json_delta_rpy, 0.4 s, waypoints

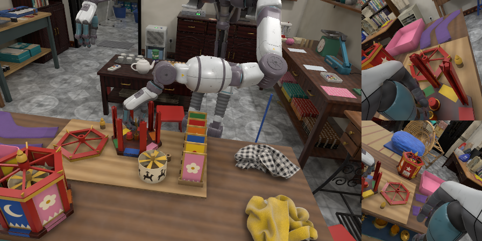R 602 -437 345, 0 0 -100, 98 18 0, 26, tips 22 35 153, 30 82 155, 6 81 154. L 758 -75 109, -2 2 -100, -79 61 3, 3, tips 22 -46 153, 30 -67 154, 5 -73 155. Camera 1465 425 694, -77 -33 -54, -44 89 8

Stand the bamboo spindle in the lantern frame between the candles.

{"right": {"position": {"x": -0.1, "y": -0.1, "z": 0.0}, "thumb": {"thumb_x": 0.0, "thumb_y": 0.1, "thumb_z": 0.0}, "index": {"index_x": 0.0, "index_y": 0.1, "index_z": 0.0}, "middle": {"middle_x": 0.0, "middle_y": 0.2, "middle_z": 0.1}}, "left": {"position": {"x": 0.7, "y": 0.0, "z": 32.8}, "grip": 0.19, "thumb": {"thumb_x": 0.0, "thumb_y": 8.6, "thumb_z": 0.0}, "index": {"index_x": 0.0, "index_y": -13.9, "index_z": 0.0}, "middle": {"middle_x": 1.0, "middle_y": -8.2, "middle_z": -1.0}}}
